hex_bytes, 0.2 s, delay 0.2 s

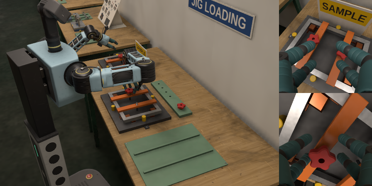R -80 882 1441, -1 100 0, 81 0 -58, 40, tips 19 -28 131, 19 28 131, -19 28 131, -19 -32 131. L -214 760 1817, 53 64 55, 72 0 -69, 31, tips 19 24 131, 19 -24 131, -19 -24 131, -19 27 131. Base. Camera 966, -2 54 84, 100 4 0

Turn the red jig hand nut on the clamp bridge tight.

6BF7A2805800800800A548008008008008008008008008008008108018017FF80A800800800B86800800800800800800800800800800800800800800800
